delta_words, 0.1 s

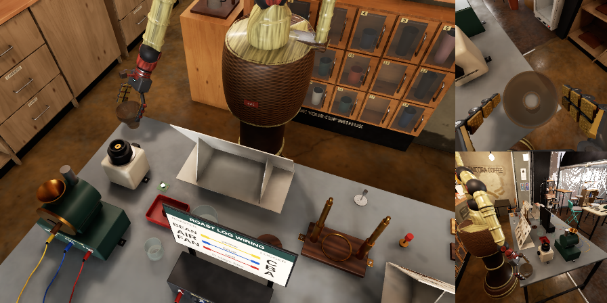R -442 976 1003, -45 83 -34, -60 1 80, 132. Camera 1062, -2 78 62, 100 2 0

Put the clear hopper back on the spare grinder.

R left 1 down 3 near 1 tipaway 0
